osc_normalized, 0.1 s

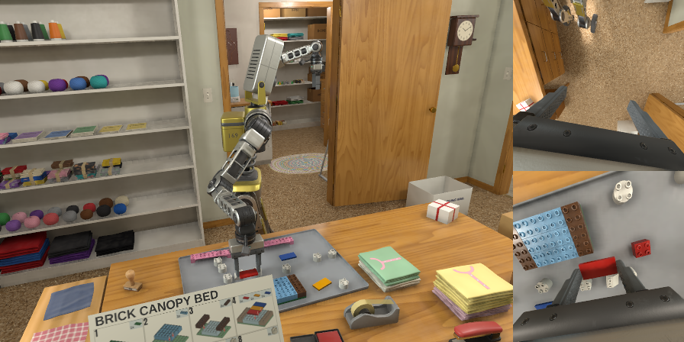R -8 -646 77, 0 -1 -100, -97 -26 0, 63. L 385 338 567, 0 0 -100, 0 100 0, 110. Base. Camera 48 -1600 795, -1 94 -35, 100 -1 -4

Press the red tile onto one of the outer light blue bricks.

[0.120, -0.020, 0.010, 0.011, -0.006, 0.015, 0.02, 0.000, 0.000, 0.000, 0.000, 0.000, 0.000, -1.00, 0.000, 0.000, 0.000]
